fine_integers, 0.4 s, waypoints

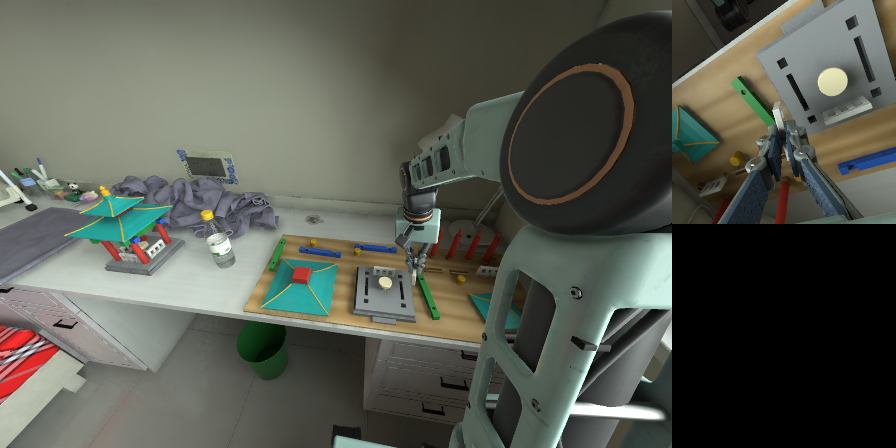R 467 -4 123, 7 -18 -98, 23 96 -16, 7. Base. Camera 6 148 589, 79 12 -59, 15 -99 0
46710,-422,12318,3419,30246,-2606,728,0,0,0

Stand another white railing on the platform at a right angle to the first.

45106,2388,10107,196,30437,-3183,46,-7,16,0
